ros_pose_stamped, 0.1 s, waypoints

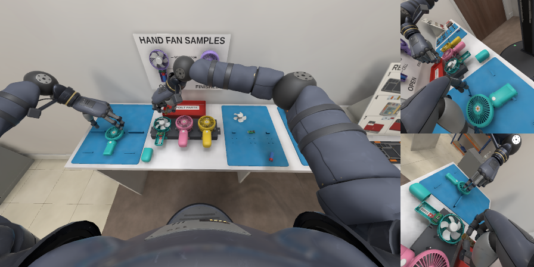R 537 130 97, 10 -4 -99, 5 100 -3, 3, tips 18 33 107, 18 58 108, 7 45 63, -10 42 56, -22 42 51. L 489 376 73, 0 0 -100, 5 100 0, 88, tips 15 5 124, 23 -99 125, 6 -99 125, -10 -40 66, -21 -39 59. Base. Head -2 55. Camera 123 -2 522, 57 -2 -82, -4 -100 0
right_pose: {position: {x: 0.5375, y: 0.1296, z: 0.0972}, orientation: {x: 0.024, y: 0.998, z: -0.017, w: 0.049}}
right_gripper: {position: 0.0028}
right_thumb: {thumb_x: 0.0177, thumb_y: 0.0334, thumb_z: 0.1067}
right_index: {index_x: 0.0183, index_y: 0.0576, index_z: 0.1081}
right_middle: {middle_x: 0.0066, middle_y: 0.0448, middle_z: 0.0631}
right_ring: {ring_x: -0.0101, ring_y: 0.0424, ring_z: 0.0560}
right_little: {little_x: -0.0219, little_y: 0.0418, little_z: 0.0510}
left_pose: {position: {x: 0.4888, y: 0.3763, z: 0.0732}, orientation: {x: 0.023, y: 1.000, z: 0.002, w: 0.001}}
left_gripper: {position: 0.0883}
left_thumb: {thumb_x: 0.0152, thumb_y: 0.0047, thumb_z: 0.1244}
left_index: {index_x: 0.0234, index_y: -0.0985, index_z: 0.1255}
left_middle: {middle_x: 0.0061, middle_y: -0.0986, middle_z: 0.1255}
left_ring: {ring_x: -0.0095, ring_y: -0.0404, ring_z: 0.0664}
left_little: {little_x: -0.0212, little_y: -0.0394, little_z: 0.0591}
base: {forward: 0.0000, left: 0.0000, turn_left: 0.000}
head: {pan: -0.035, tilt: 0.959}

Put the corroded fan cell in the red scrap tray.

right_pose: {position: {x: 0.5861, y: 0.1172, z: 0.0911}, orientation: {x: 0.022, y: 0.996, z: -0.016, w: 0.083}}
right_gripper: {position: 0.0000}
right_thumb: {thumb_x: 0.0183, thumb_y: 0.0404, thumb_z: 0.1029}
right_index: {index_x: 0.0194, index_y: 0.0502, index_z: 0.1042}
right_ring: {ring_x: -0.0097, ring_y: 0.0411, ring_z: 0.0574}
right_little: {little_x: -0.0212, little_y: 0.0409, little_z: 0.0516}
left_pose: {position: {x: 0.4889, y: 0.3765, z: 0.0734}, orientation: {x: 0.023, y: 1.000, z: 0.002, w: 0.002}}
left_gripper: {position: 0.0885}
left_thumb: {thumb_x: 0.0151, thumb_y: 0.0052, thumb_z: 0.1245}
left_middle: {middle_x: 0.0060, middle_y: -0.0988, middle_z: 0.1255}
left_ring: {ring_x: -0.0095, ring_y: -0.0404, ring_z: 0.0659}
left_little: {little_x: -0.0208, little_y: -0.0394, little_z: 0.0585}
base: {forward: 0.0000, left: 0.0000, turn_left: -0.001}
head: {pan: -0.033, tilt: 0.958}
